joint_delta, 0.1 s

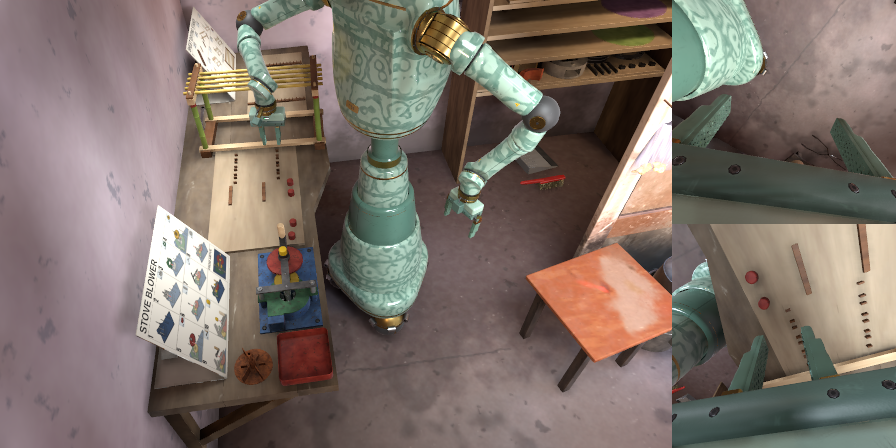R joints 57 45 -88 113 87 -94 -132, 347 -186 1008, 1 1 -100, 78 -63 1, 38. L joints -44 54 -38 99 6 -34 70, -22 360 797, 6 -4 -100, 8 100 -4, 110. Torso joints 536. Base. Camera 952 1034 2020, -39 -56 -73, -79 61 -4

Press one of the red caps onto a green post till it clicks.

R445468487459424541574500 B500500500
